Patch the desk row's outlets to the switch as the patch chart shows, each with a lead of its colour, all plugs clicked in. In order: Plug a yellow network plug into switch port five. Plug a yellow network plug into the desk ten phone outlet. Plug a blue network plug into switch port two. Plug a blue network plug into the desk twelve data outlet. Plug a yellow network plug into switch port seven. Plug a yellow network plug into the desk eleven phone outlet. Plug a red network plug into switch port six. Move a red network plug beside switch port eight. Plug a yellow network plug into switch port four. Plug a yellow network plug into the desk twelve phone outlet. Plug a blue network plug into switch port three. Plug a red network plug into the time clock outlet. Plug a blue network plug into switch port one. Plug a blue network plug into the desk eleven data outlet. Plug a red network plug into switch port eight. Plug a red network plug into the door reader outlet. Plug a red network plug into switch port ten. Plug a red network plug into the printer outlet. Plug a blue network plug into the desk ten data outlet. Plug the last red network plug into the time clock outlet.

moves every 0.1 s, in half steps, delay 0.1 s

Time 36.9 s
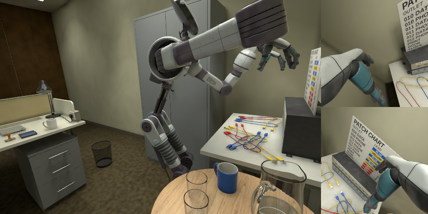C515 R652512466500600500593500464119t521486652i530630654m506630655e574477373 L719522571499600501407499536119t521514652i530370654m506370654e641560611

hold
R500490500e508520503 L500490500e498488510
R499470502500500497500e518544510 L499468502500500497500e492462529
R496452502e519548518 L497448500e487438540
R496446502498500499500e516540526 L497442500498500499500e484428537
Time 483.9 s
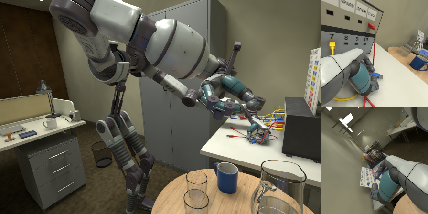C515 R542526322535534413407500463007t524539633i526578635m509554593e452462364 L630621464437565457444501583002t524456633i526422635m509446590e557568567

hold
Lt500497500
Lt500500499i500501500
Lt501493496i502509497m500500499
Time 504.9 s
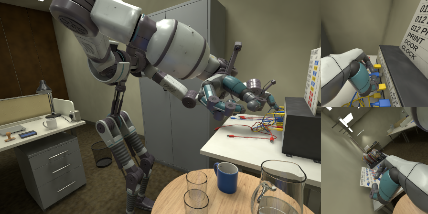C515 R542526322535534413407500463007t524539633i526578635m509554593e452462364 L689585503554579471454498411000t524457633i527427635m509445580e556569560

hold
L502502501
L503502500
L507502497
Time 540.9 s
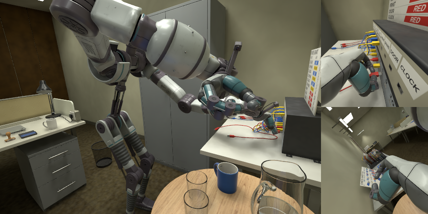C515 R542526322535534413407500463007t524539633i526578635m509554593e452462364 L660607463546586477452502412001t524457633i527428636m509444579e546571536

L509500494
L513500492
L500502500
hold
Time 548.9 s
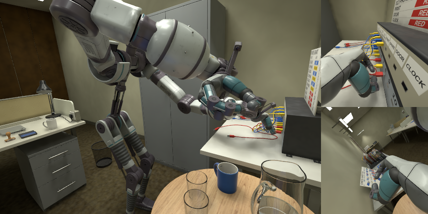C515 R542526322535534413407500463007t524539633i526578635m509554593e452462364 L658607464551583479457504410006t524460633i526423636m509446593e545573538

L502504504490506493500t500499500i500503499
L501506506489506492500t501495500i501506500
L501506506489506492500
L501506506t500496500i501505500
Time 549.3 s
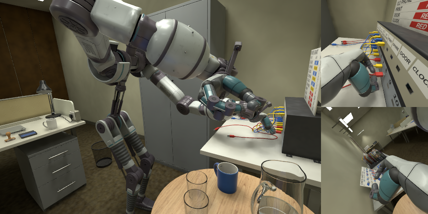C515 R542526322535534413407500463007t524539633i526578635m509554593e452462364 L658607465554578470453499412000t524456633i527428636m509446593e543578544

L500502500t500497500i501506500
L503500495t500497500
L509500491t500501499i500501499
L512498486t501492496i501509495m500500498
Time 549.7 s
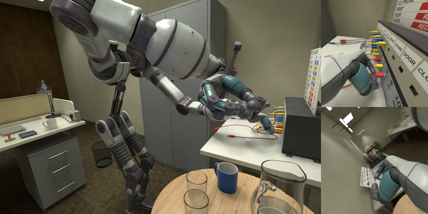C515 R542526322535534413407500463007t524539633i526578635m509554593e452462364 L658608465555578470453499412000t524455634i527430636m509446593e543578544

L516498484t502485492i503516491m500501496
L517498483t503480489i504520488
L518498481m500500496
L521500480m500500496
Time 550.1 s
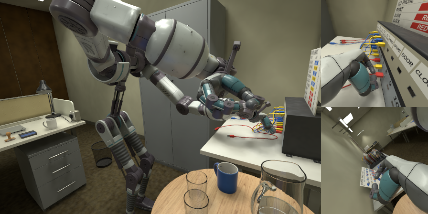C515 R541526323535534413407500463007t524539633i526578635m509554593e452462365 L659607464555578470453499412000t524455633i527430635m509446588e543577542

L518504485m500500496
Lm500500496
L518502485
Lm500500496
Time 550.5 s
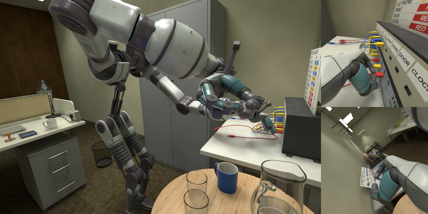C515 R541526322535534413407500463007t524539633i526578635m509554593e452462364 L660607464555578470453499412000t524455633i527430635m509446584e543576542

hold
L516502487m500500497
L510502492m500499498
L504502498i504520489
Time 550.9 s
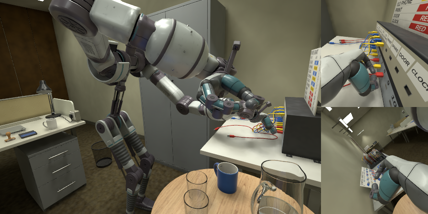C515 R542526322535534413407500463007t524539633i526578635m509554593e452462364 L659607463555578469453499412000t524455633i527430635m509445580e543577542

L502502501t502486492i503514492m500500502
L500502500t501496497i501502497m500500507
Lt499503499i498494499m500500507
Lt499507501i495491501m500500508
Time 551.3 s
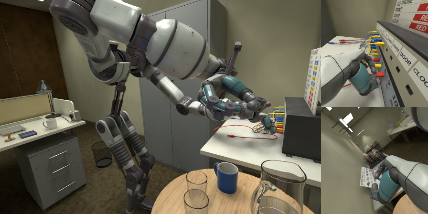C515 R542526322535534413407500463007t524539633i526578635m509554593e452462364 L659607464555578469453499412000t524453632i529430634m509445586e543577543

Lm500500509
Li499498501m500500509
Lt500501500m500499507
hold
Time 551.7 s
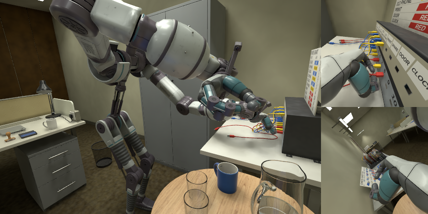C515 R542526322535534413407500463007t524539633i526578635m509554593e452462364 L659607464555578470453499412005t524460633i526424635m509446596e543577543

L500500503t501499500
Lm500500501
hold
Lm499501500
Lm499501499
Lm500501498
L495490504e505500511
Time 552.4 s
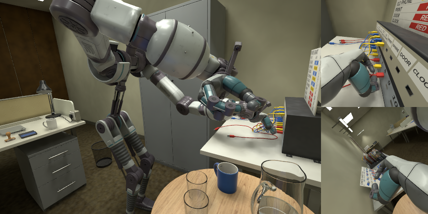C515 R542526322535534413407500463007t524539633i526578635m509554593e452462364 L659607464555578470453499412004t524459633i526424635m508446597e543577543

L485470507m500500498
L470452511500508500500m500500498
L453444516500522500500
L449454518500534500500t500502500i500498500m500499499e489528585
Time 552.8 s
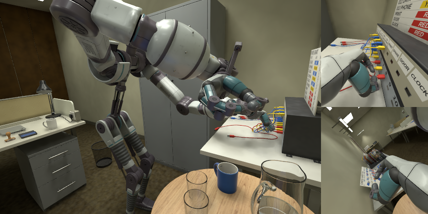C515 R542527322535534413407500463007t524539633i526578635m509554593e452462364 L654600466553578467449499414004t524459633i526424635m508446594e542581551

L453472511498546499500e503516604
L461490504498552499500e505510608
L464500502500554500500e501508600
L465502498497556500500e500502595
